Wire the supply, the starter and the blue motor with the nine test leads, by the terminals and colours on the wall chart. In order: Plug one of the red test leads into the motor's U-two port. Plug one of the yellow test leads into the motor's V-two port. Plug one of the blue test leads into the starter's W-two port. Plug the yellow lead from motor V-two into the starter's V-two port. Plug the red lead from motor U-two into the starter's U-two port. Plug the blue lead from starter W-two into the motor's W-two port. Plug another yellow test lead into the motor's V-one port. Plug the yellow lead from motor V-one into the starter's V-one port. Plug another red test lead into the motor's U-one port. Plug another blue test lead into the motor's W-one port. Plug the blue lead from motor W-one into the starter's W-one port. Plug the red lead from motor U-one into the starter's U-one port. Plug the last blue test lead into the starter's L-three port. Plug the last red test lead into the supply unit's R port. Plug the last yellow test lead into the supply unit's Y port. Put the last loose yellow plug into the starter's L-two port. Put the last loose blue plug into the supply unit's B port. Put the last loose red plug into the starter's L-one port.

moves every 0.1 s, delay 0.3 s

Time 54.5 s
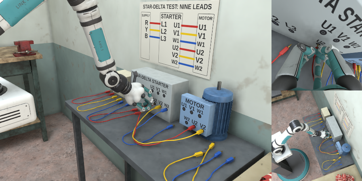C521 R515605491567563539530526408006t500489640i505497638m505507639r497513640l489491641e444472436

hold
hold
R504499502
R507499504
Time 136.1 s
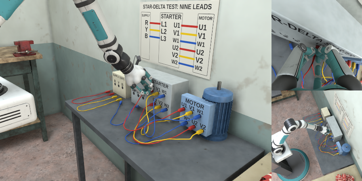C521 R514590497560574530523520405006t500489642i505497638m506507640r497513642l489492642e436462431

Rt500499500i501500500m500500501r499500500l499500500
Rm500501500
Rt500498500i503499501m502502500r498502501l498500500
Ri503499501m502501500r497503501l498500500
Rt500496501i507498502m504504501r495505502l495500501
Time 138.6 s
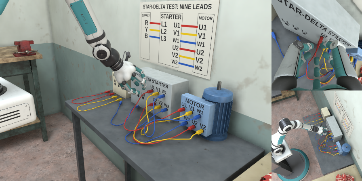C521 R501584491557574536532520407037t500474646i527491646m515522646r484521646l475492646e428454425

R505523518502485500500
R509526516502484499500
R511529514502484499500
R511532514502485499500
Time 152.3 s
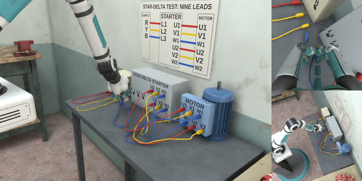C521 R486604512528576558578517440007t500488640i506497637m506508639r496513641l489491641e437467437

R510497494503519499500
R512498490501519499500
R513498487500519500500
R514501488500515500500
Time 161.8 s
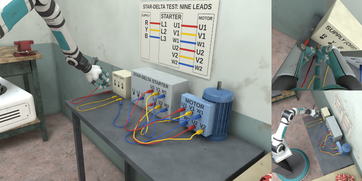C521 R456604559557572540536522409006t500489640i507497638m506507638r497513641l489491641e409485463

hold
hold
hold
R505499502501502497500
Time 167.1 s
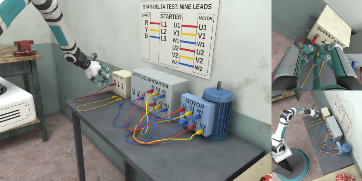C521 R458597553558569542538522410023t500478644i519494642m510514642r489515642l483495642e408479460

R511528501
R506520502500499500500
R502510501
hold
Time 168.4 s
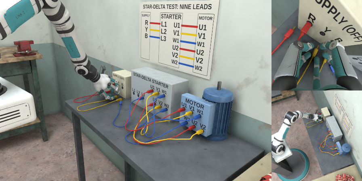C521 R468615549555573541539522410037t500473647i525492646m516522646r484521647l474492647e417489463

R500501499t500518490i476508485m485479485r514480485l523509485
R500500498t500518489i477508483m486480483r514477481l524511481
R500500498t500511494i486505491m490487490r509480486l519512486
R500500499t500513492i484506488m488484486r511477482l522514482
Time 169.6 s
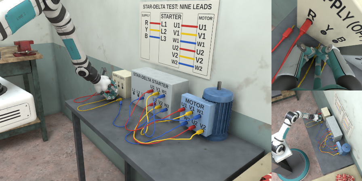C521 R468616549555573541538522410007t500489640i506497637m506508639r497513641l489491641e417489463

R490478506500503500500t500507495i492504493m492491492r505484489l514511489
R498489508t500508495i491504493m492490491r506483488l515511488
R505500509
Ri490504492m491489490r507482487l516511487
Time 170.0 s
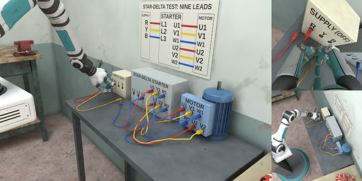C521 R463605550556572540537522410008t500488641i507497638m506507639r497513641l489491641e413482460

R502500501t500509494l517512487
Ri489505492m490488490r507481486l517512486
Rt500510493i489505491m490488489l518512485
R501499499i488505490m489487488r508480484
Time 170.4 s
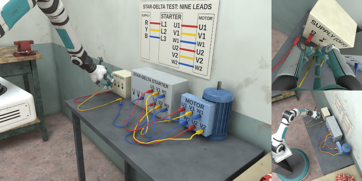C521 R464604553557573539535522409007t500488641i506497638m506507639r497513641l489491641e413483461

R505500501500501499500t500511493i487505490l519513484
R508501503m489486487r509479484l520513484
R507502503500501499500t500512492i486506489r509479483l520513483
R505503501m488485486r509478482l521513482
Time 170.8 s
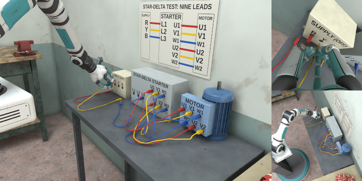C521 R464603554557572539535522409007t500488640i506497637m506507639r497513641l489491641e413483461

R503503499i485506488m488485485
R503501499t500513491m487484485r510477481l522514481
R503500500
R503499501
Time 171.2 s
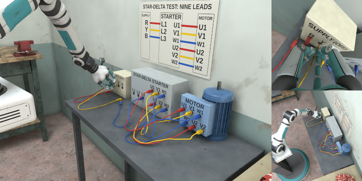C521 R467605555558572538534521408007t500489640i506497637m506507639r497513641l489491641e414485462

R505499502
R508499504
R510499506
R511499507
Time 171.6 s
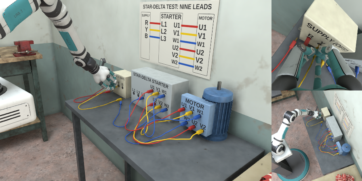C521 R468605556558572538534521409007t500489640i506497637m506507639r497513641l489491641e414486463

Rt500512491
hold
R501499499
R498499497
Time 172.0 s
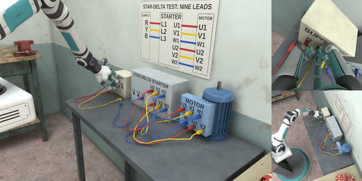C521 R470605558558572538534521408007t500489640i505498637m506508639r497513641l489491641e416488463

R498499496
hold
hold
Rt500509494i489504491m490488489r508483487l517510487
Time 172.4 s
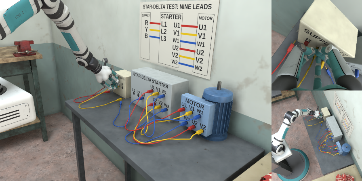C521 R470606557558572538534521408007t500489640i505497637m506507639r497513641l489491641e416488463

R499499497t500503498i496502497m496495497r503494496l506504496
Rt500499500i501500500m500500501r499500500l499500500
Rm500501500
R499499498t500500499m500501499r500500499
Rt500500499i500500499m500500499r500500499l500500499
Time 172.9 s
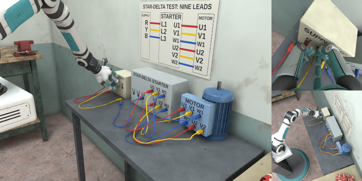C521 R470606557558571539534521409008t500488641i506497638m507508640r497513641l489491642e416488463

Rt500495501i507498502m503505501r496503501l495500501
Rt500488504i515496506m507511504r491507503l489500503
Rt500488505i517496507m508512505r490508504l488499504
Rt500490504i516496507m507510505r491507503l489500503
Rt500494502i518495507m504507503r494504502l493500502
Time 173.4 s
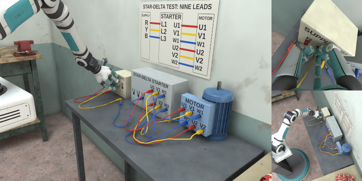C521 R470606557558572538534521408014t500485641i509496638m508510640r495516642l486490642e415488463

Ri519494507m503504502r496502501l495501501
R502497500i521494507
R501497499t500497501i523494507
R500496499i524493506
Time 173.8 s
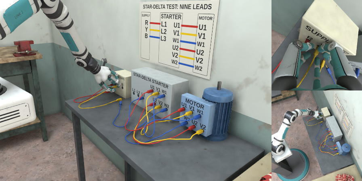C521 R469606557558572538535521409041t500472646i517494643m517523646r484524646l473490646e415488463

R499496498t500497501i524494504
R498496497t500497501i522494504
R496495496t500497501i520494503
R494493495t500500501i506498502m499499500r500499500l501500500
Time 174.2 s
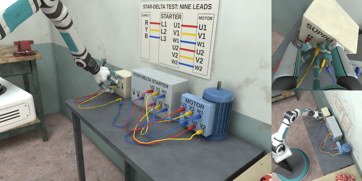C521 R468606556558572538534521408043t500471646i525492646m518524647r483524646l472491646e415487463

R491487492t500503500i495501499m498498500r502498500l503501500
R488482488t500504499
R491480479t500503499i490503498
R499483471i496501499r500499500l501500500
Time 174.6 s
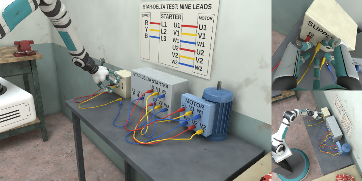C521 R466605554558571539534521409045t500469647i538488648m518524647r483524646l471491646e414485462

R512493468t500505499i493502497m496495498r503495498l505502498
R522505470t500501500i498500499m500499500r500499500l500500501
R523520482t500501499i496501499m498497499r502498499l502501499
R519530495500499500500t500498501i500500501m501502501r499502501l498499501
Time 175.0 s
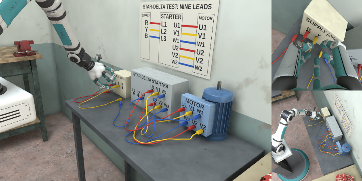C521 R463598546558571539535521409039t500472646i529491647m516522647r484522646l474492646e412476457

R512530501500499500500m501502501
R507521501
R503510500
hold
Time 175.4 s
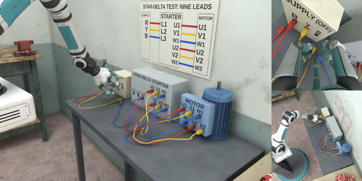C521 R473607539558572539535521409035t500474646i525492646m515520646r485521646l476492646e419480458

hold
hold
R503505499500497501500
R506511499500495501500
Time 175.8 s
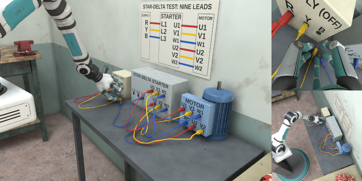C521 R474611540558572539535521409037t500473647i526492646m516522647r485522646l475492646e419483459

R506512499
R503509500t500502500i499500500m499498500r500499500l501501500
R501505499t500501500m499499500l500501500
R501503498t500507497i492503497m494492496r504493497l507503497
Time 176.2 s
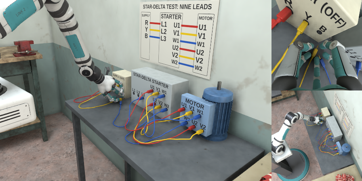C521 R476615540555572541539521410037t500473647i526492646m516522647r485522646l475492646e421484460

Rt500515493i480507490m487483489r511483491l518507491
R501502499t500517491i477508487m486480486r513481488l521508488
R500500499t500518489i475508483m485479483r515478482l525509483
R500500499t500511493i484505489m491487489r510480485l519511486
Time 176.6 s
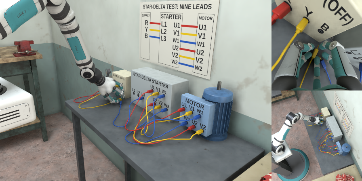C521 R476617540555572541539521410028t500477645i522493645m513518645r488518645l479492645e422486460

Rl518512486
R500500499t500512492i483506486m489485486r510479482l522514481
hold
R499496498
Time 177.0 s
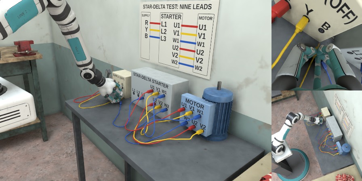C521 R476618540555572541539521410006t500489640i508496638m505507638r496512641l488491641e422487461

R497487496r510479482
R496478492
R502476482
R510479472500501500500
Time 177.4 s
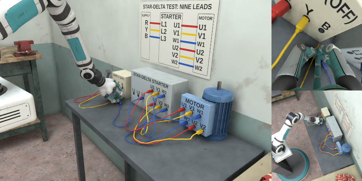C521 R476616540555572541539521410005t500489640i508496638m505506638r496512641l488491641e422485460

R518479464500502500500
R522478461500502500500
R525483461500502500500
R525491464500502500500
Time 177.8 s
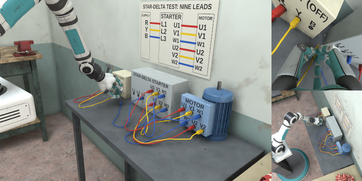C521 R478608531556572541538522410005t500489640i508496638m505506638r496512641l488491641e422478455

R523499477500502500500
R519503491
R511503498
hold
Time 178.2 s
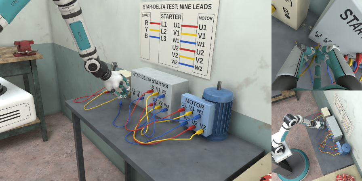C521 R488602516557572540536522409005t500489640i508496638m505506638r496512641l488491641e427469446

hold
hold
R504500501500503500500
R507501504499505501500
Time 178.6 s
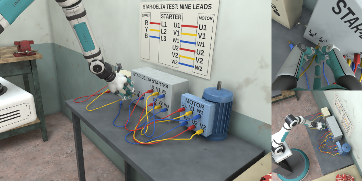C521 R492603515557572539535522409005t500489640i508496638m505506638r496512641l488491641e430470445

R507502503
R505503500500501500500
R503503499
R502502499
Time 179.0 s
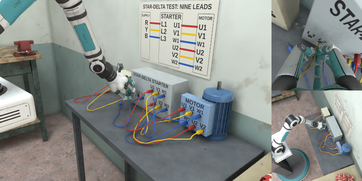C521 R494604517558573536531521407005t500489640i508496638m505506638r496512641l488491641e430472446

R503501500
R504500500
R505499502
R508499505l521514482
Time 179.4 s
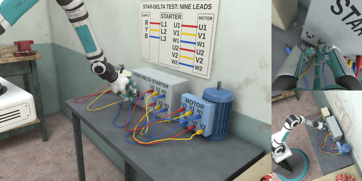C521 R496605517558573536531521407005t500489640i508496638m505506638r496512641l488491641e431473447

R510499506
R511499506
R509498506m489485487l522514482
R506499503
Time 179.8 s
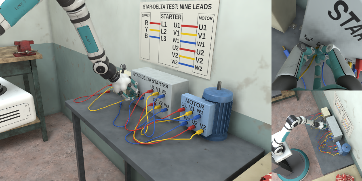C521 R498605518558573536531521407005t500490639i508497638m505507638r496512641l488491641e432474448

R501499500i484506487
R497499497
R497499497
hold
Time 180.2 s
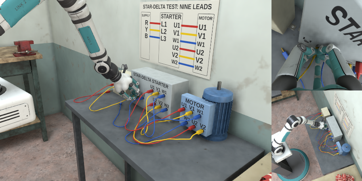C521 R499605519558573536531521407005t500490639i508497638m505507638r496512641l488491641e433475448

hold
R498499497t500506496i491503494m494492494r505489492l512507492
Rt500499500i499500500m500499500r500499500l501500500
Ri501500500m500501500r500501500l499500500
hold
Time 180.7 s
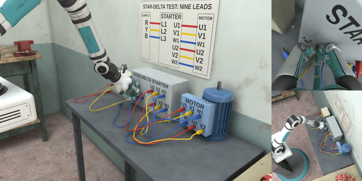C521 R499605519559573536531521407005t500490639i508497638m505506638r496512641l488491641e433475448

R499499498t500500499i501500500m501501500r499500500l499500500
Rt500491503i510497504m507509504r493505502l491500502
Rt500488505i513496505m508512506r491507503l490500503
Rt500488505i513496505m508512506r491507503l489501503
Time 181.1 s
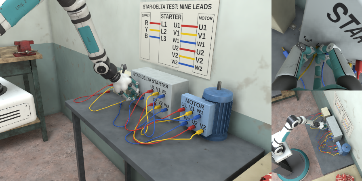C521 R498605519558573536531521407010t500487640i510496640m506508639r495515642l486490642e433475448

Ri513497505m505508504
Ri513497505
Ri514496505l499500501
R501498499i515496505
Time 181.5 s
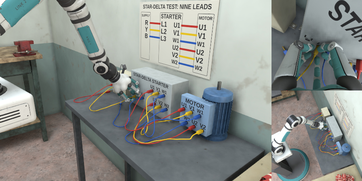C521 R498606518558573536531521407033t500475645i517494642m514519645r486521645l476490645e432475448

R500497498i516495505
R500495498i516495505
R500493498i515495504
R500491499
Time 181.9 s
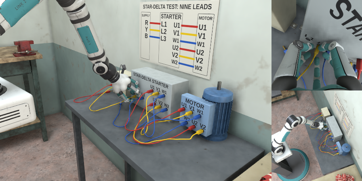C521 R497606518558573536531521407037t500473646i521493644m515521646r485522645l474491646e432475448

R500487499i512496503
R500484498
R499482497i509497502
R497481496i506497502
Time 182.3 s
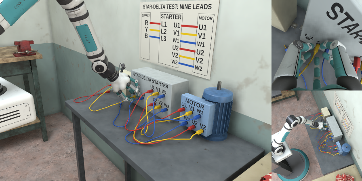C521 R496604517558573536531521407037t500473646i527492646m515522646r485522645l474491646e431473447

R493481494t500500501i497500500m500500501r499499501l500501501
R489483491t500502499i491503497m498497499r501497499l504502498
R488487491500496500500t500508497i482506493m493490495r506490496l512505495
R489494493500489500500t500499500i495502499m501500500r500500501l500501500
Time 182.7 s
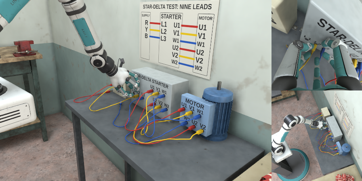C521 R495596516559573536531521407038t500473646i535489648m515522646r485522646l474491646e429468443

R491499495500485500500
R491500498500483500500t500495502l493498503
R490501501499483501500
R488503506498483503500
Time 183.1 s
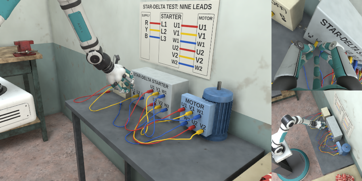C521 R490592514555573542540521411029t500476645i522493645m513517644r487518645l480494644e427463439

R489503510497484503500
R491504510497486502500
R491504510497488502500
R492503509498489502500
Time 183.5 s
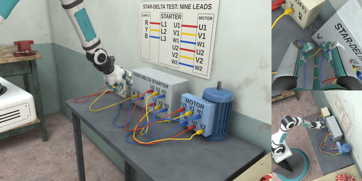C521 R485594516541575552561520423037t500473646i525492647m516521646r484521647l474492646e428461436

R494503508498489502500
R495504506498490502500
R495505506498491501500
R495510506499488501500
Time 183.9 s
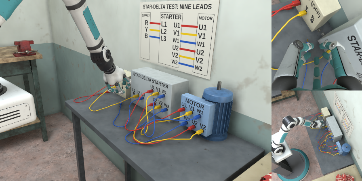C521 R481596520530578555573519434037t500473646i525492647m516521646r484521647l474492646e430463437

R496515506500484501500
R497520504500483500500
R498521504500484500500
R499521504500490500500
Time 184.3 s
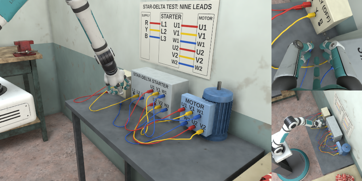C521 R479600524519580557582519447037t500473646i525492647m516521646r484521647l474492646e432466439

R500520503
R500513502
hold
R500499499
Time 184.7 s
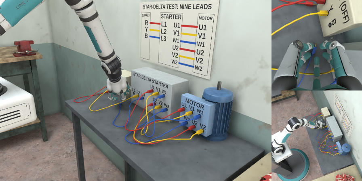C521 R478609526508580559591518462037t500473646i525492647m516521646r484521647l474492646e438473443

hold
R500499499500499500500
R502504500500497500500
R504510501500494501500
